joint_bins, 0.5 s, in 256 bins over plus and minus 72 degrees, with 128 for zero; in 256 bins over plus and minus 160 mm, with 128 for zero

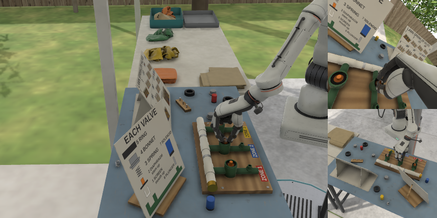R joints -59 6 131 -70 43 95, 387 353 942, 0 0 -100, 100 0 0, 14, tips 21 47 177, 33 83 178, 9 83 178, -14 58 86, -30 57 78. Torso joints 541. Base. Camera 192 1454 1723, 34 -79 -51, -92 -38 -1

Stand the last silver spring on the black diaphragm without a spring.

128 128 128 128 128 128 47 128 126 128 128 133 128 128 133 128 128 127 132 127 128 130 128 128 128 128
